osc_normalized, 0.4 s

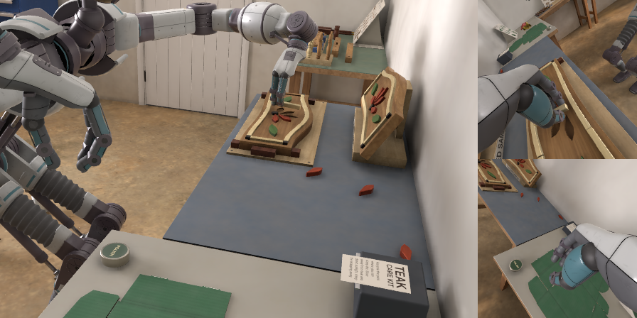R 401 -640 273, 0 1 -100, 94 35 0, 23, tips 21 36 154, 34 79 155, 9 80 155. L 690 279 84, -5 0 -100, 18 98 -1, 9, tips 21 -42 154, 33 -71 155, 9 -72 154. Camera 721 -1272 609, -9 89 -44, 99 13 6

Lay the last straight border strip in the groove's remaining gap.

[0.001, 0.000, 0.000, 0.000, 0.000, 0.000, 0.62, 0.000, 0.000, 0.000, 0.000, 0.000, 0.000, 0.000, 0.000, 0.000, -0.029, 0.697, 0.000, -0.001, 0.033, 0.074, 0.99, 0.000, 0.000, 0.000, 0.000, 0.000, 0.000, 0.000, 0.000, 0.000]
